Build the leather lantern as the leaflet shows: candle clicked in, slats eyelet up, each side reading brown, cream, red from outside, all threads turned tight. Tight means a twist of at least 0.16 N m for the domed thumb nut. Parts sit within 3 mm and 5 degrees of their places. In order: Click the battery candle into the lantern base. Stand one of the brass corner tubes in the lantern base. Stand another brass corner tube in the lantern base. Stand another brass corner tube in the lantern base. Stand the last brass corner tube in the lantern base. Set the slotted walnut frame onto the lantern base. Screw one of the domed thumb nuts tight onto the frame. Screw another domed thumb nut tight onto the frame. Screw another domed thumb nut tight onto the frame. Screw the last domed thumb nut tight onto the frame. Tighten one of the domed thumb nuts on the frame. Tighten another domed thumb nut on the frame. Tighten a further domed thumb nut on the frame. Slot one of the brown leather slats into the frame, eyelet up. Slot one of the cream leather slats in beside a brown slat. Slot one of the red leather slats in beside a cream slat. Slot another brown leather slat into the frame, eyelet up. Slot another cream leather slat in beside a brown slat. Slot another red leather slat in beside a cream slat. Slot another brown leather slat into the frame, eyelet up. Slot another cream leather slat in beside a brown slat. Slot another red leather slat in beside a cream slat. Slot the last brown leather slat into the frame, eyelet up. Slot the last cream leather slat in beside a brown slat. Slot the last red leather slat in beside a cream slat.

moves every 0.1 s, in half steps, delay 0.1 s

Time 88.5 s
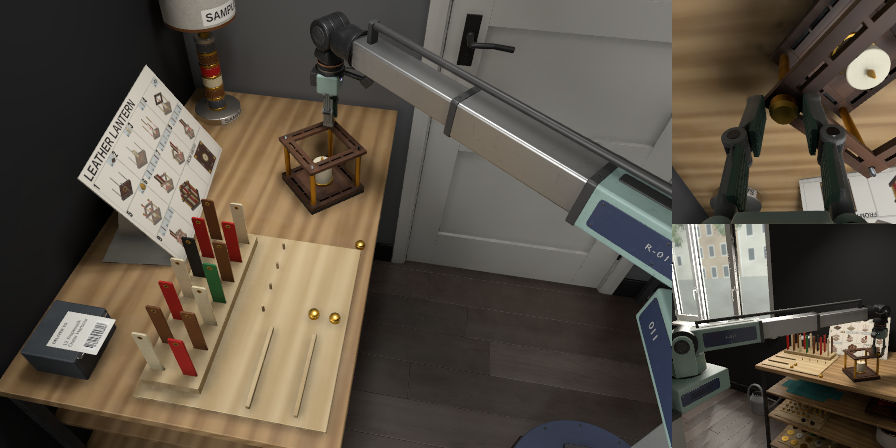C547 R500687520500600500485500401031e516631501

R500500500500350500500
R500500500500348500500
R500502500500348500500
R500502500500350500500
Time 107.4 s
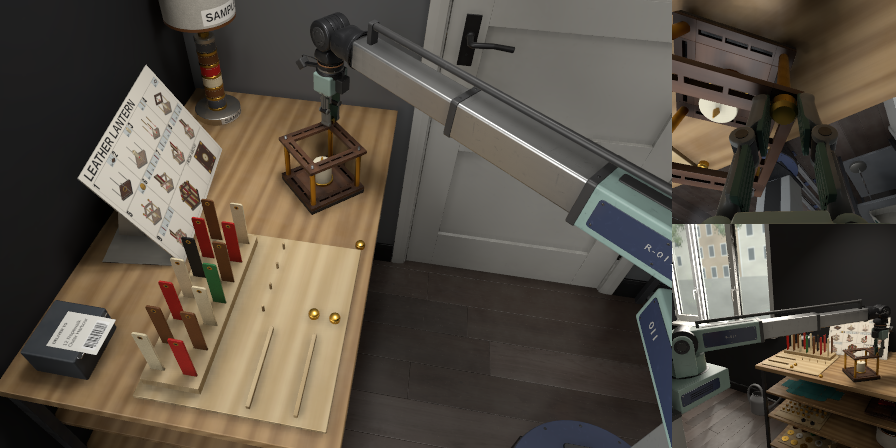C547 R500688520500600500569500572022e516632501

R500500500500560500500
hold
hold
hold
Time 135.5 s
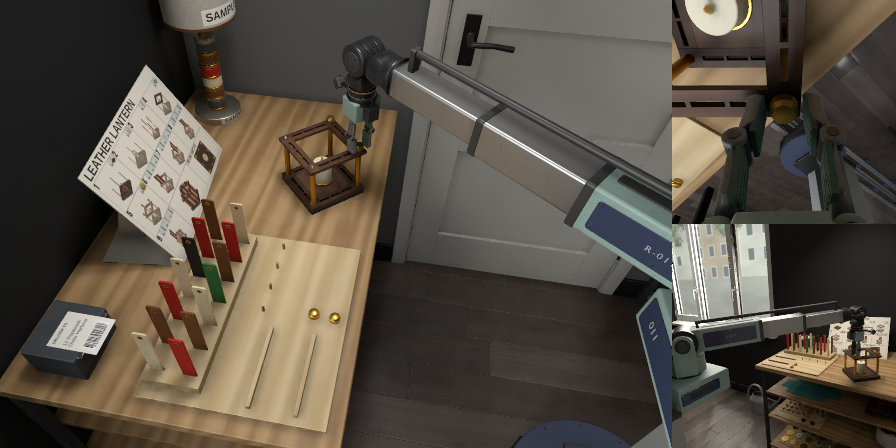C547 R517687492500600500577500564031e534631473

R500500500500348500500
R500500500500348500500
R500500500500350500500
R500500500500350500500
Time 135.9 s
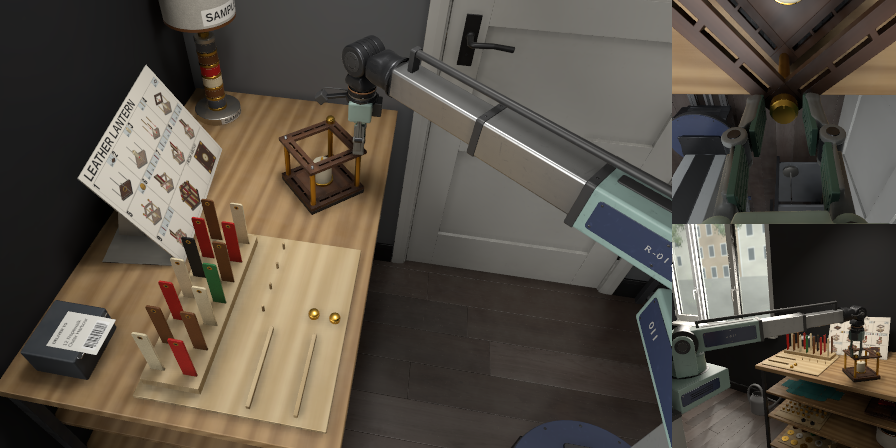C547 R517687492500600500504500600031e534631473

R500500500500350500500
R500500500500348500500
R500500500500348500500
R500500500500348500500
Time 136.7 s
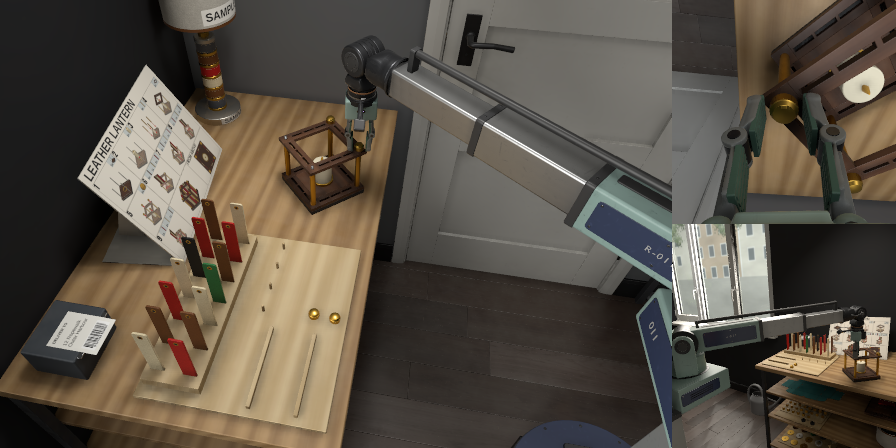C547 R517687492500600500401500484031e534631473

R500500500498440501500
hold
R500500500500492500481
hold
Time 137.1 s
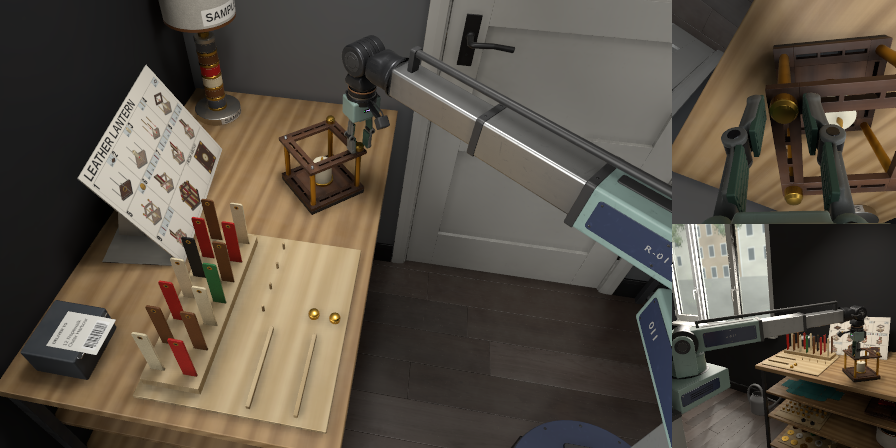C547 R517687492500600500413500451031e534631474

hold
hold
hold
hold
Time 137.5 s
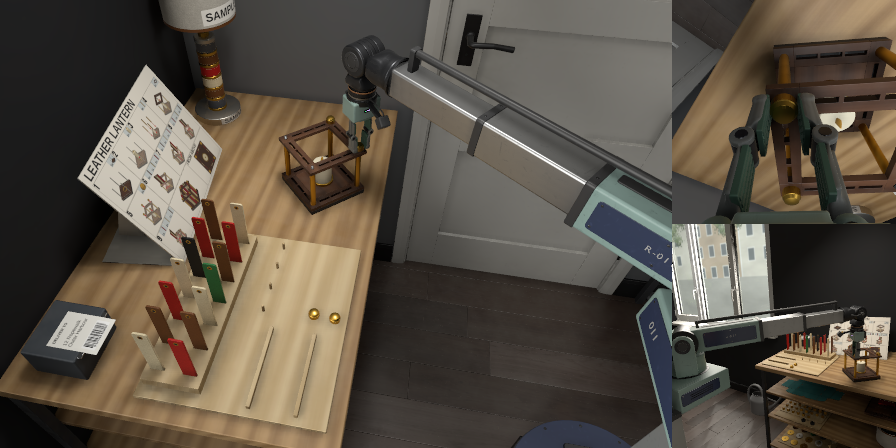C547 R517687492500600500414500450022e534631474

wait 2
R500500500500548500500
R500500500500594500500
R500500500500632500500
R500500500500644500500
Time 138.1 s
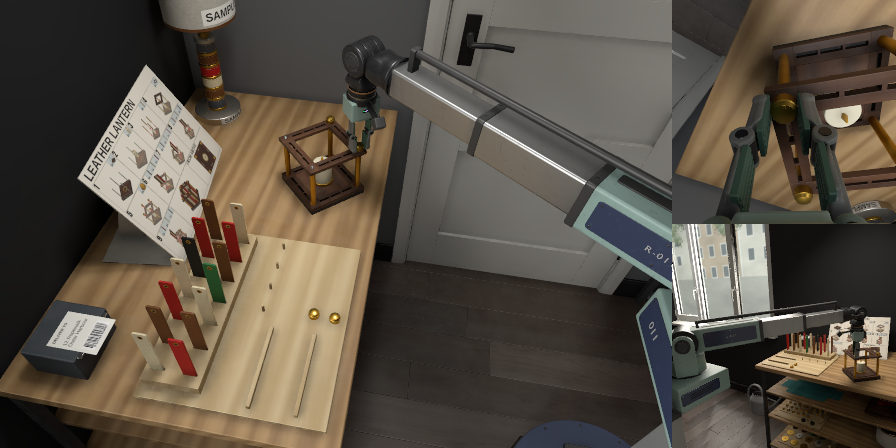C547 R517687492500600500403500476022e534631474

R500500500500648500500
R500500500500650500500
R500500500500652500500
R500500500500652500500
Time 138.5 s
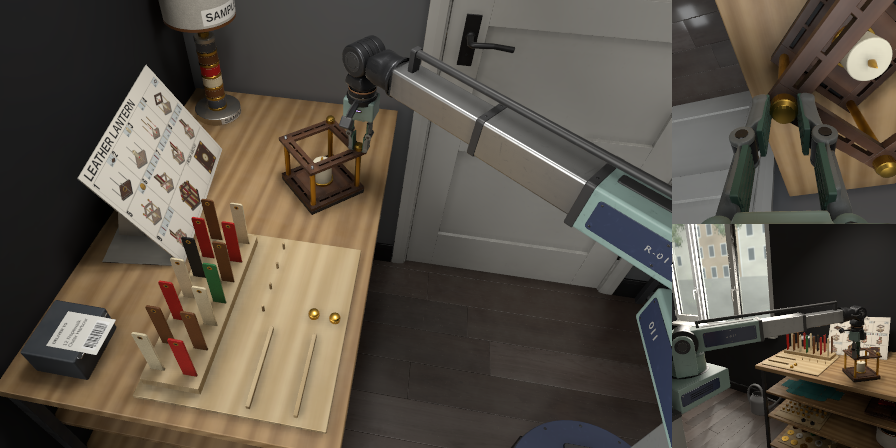C547 R517687492500600500416500554022e535631473

R500500500500652500500
R500500500500650500500
R500500500499650498500
R500500500499650498500
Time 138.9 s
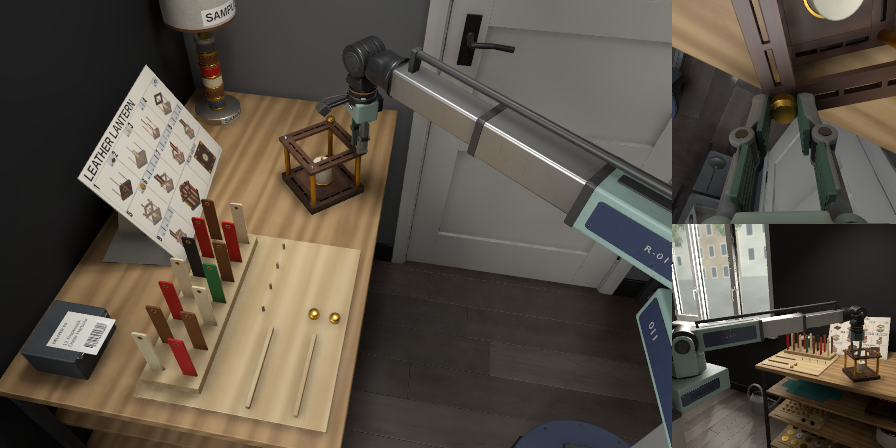C547 R517687492500600500474500597022e535631473

R500500500499652498500
R500500500500652500500
R500500500500652500500
R500500500500650500500
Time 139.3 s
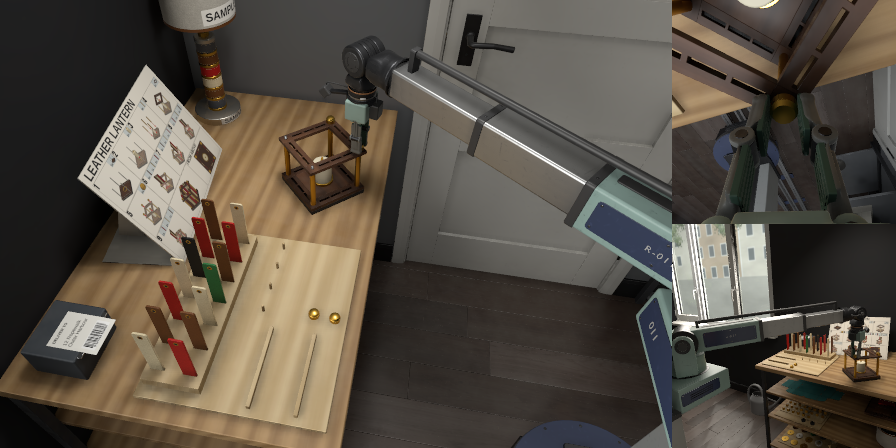C547 R517687492500600500554500584022e534631473

R500500500500650500500
R500500500500650500500
R500500500500652500500
R500500500500652500500
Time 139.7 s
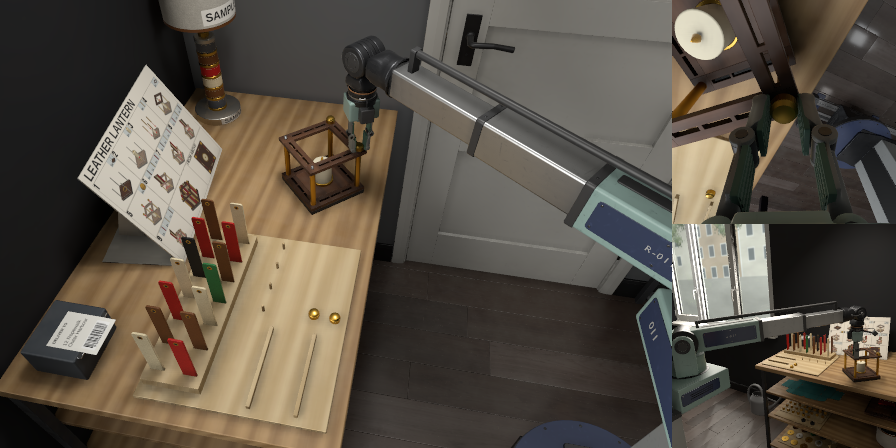C547 R517687492500600500599500517022e534632473

R500500500500652500500
R500500500500650500500
R500500500500650500500
R500500500500650500500
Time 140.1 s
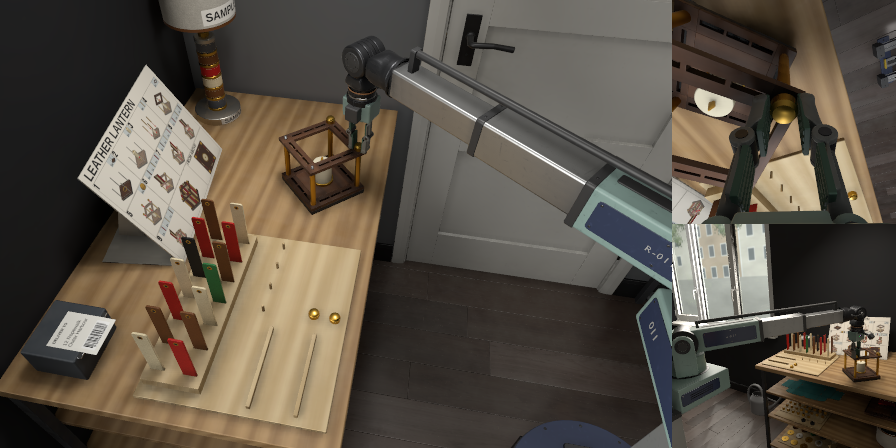C547 R517687492500600500579500438022e534632473

R500500500500652500500
R500500500500652500500
R500500500500652500500
R500500500500644500510
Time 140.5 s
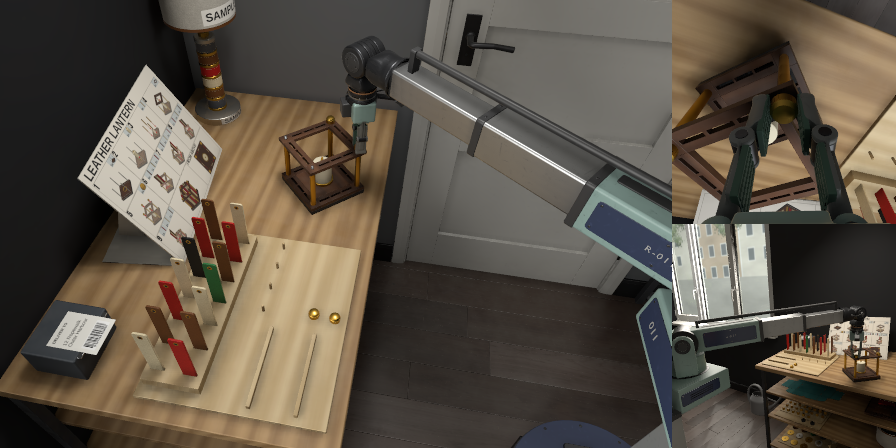C547 R517687492500600500507500400022e534632473

R500500500500604500509
R500500500500560500500
hold
hold
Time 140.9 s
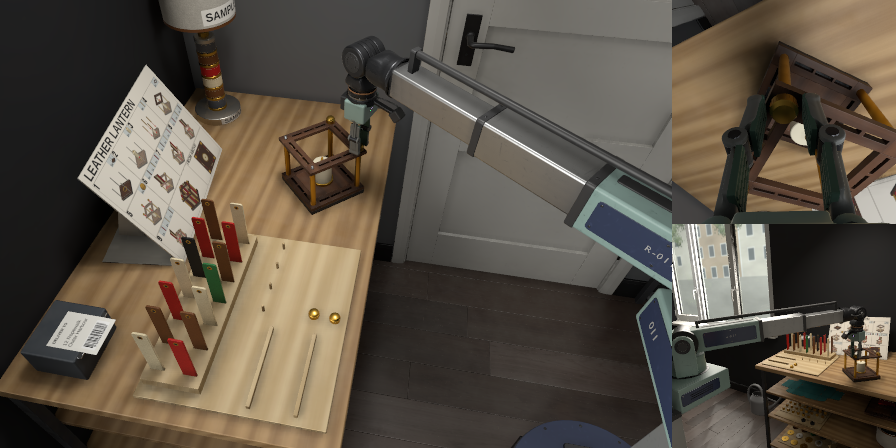C547 R517687492500600500446500416031e534632473

hold
hold
R500502500500454500500
R500500500500406500500
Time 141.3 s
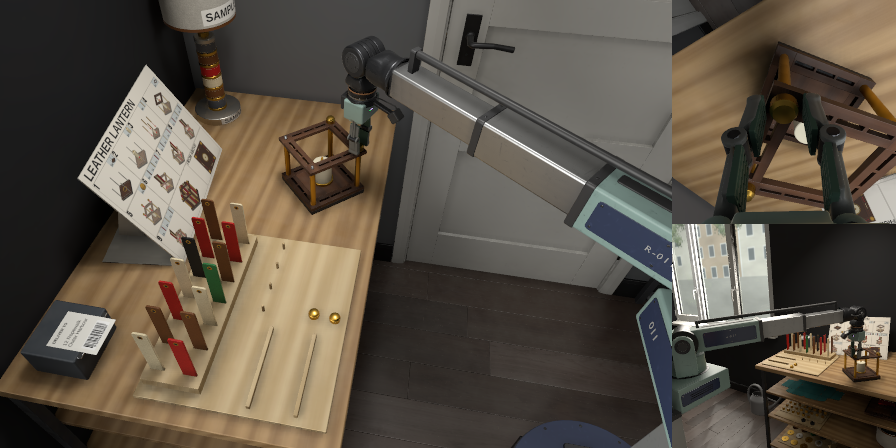C547 R517687492500600500443500418031e534632473

R500500500500368500500
R500500500500354500500
R500500500500352500500
R500500500500350500500
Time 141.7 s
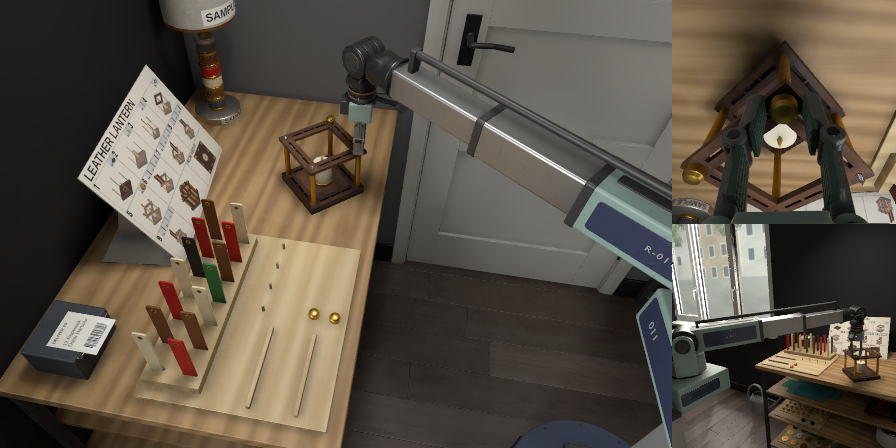C547 R517688492500600500498500400031e534632473

R500500500500350500500
R500500500500348500500
R500500500500348500500
R500500500500348500500
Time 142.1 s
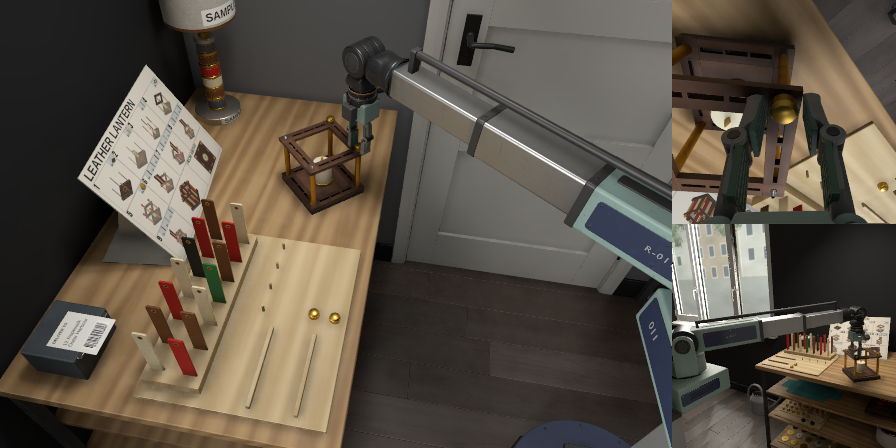C547 R517688492500600500572500431031e534632473

R500500500500350500500
R500500500500350500500
R500500500500350500500
R500500500500350500500
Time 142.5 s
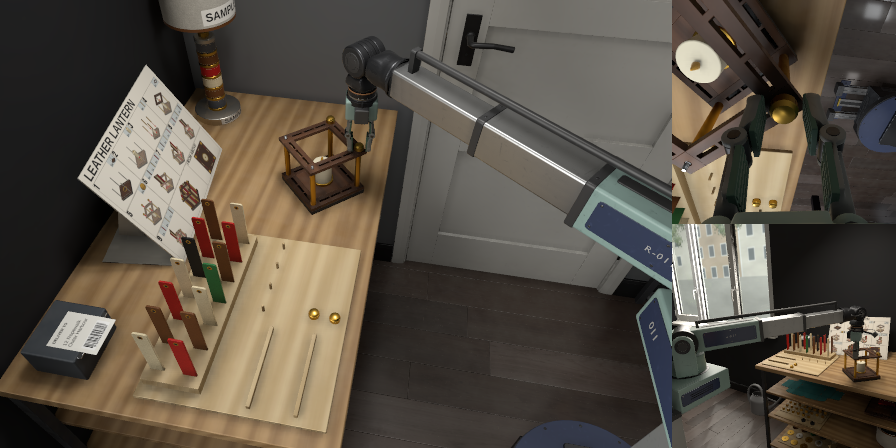C547 R517688492500600500600500507031e535632473

R500500500500348500500
R500500500500348500500
R500500500500348500500
R500500500500350500500
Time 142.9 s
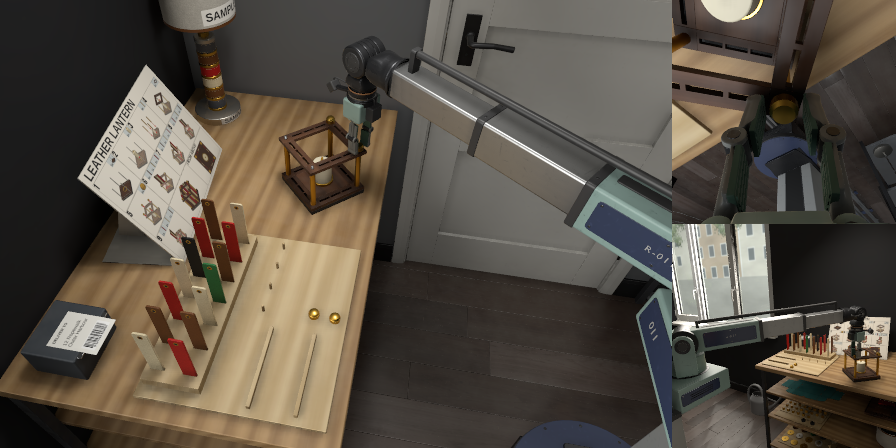C547 R517688492500600500562500579031e535632473

R500500500500350500500
R500500500500350500500
R500500500500348500500
R500500500500348500500
